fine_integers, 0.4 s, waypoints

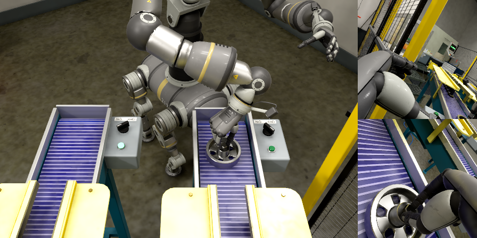R 653 -300 49, 1 0 -100, -1 -100 0, 4, tips 18 27 104, 13 49 105, 6 37 52, -8 36 47, -18 35 42. L 584 107 163, 11 -98 -19, -96 -6 -28, 81, tips 13 10 103, 18 -89 104, 3 -89 105, -11 -90 102, -24 -88 86. Camera 1050 -711 770, -56 37 -74, 55 83 0
65284,-30006,4879,-31370,100,-81,414,1824,2659,10406,1343,4915,10505,572,3750,5238,-821,3638,4656,-1844,3524,4241,58351,10652,16260,12861,-15256,13738,8060,1261,1029,10332,1774,-8899,10427,333,-8948,10526,-1056,-9014,10209,-2359,-8787,8574

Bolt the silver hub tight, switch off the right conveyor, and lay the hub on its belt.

65168,-30038,4879,-28711,12730,-29,0,1924,5759,8806,1953,2124,8926,568,3752,5231,-834,3565,4718,-1818,3526,4243,58320,10628,16279,12857,-15262,13738,8060,1259,1027,10332,1775,-8898,10428,333,-8947,10526,-1057,-9014,10208,-2359,-8787,8575
